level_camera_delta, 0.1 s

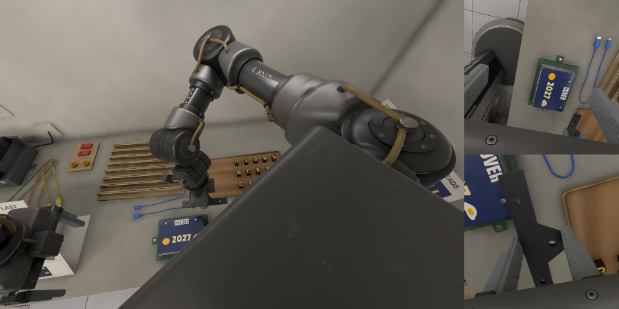R -96 612 236, 1 100 0, -10 0 100, 42. L -319 417 46, 0 100 0, -14 0 99, 110. Base. Head -44 56. Camera 735, 0 83 56, 100 0 0

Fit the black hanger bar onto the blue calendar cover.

R450502466500497501492 L500500500 B500500500
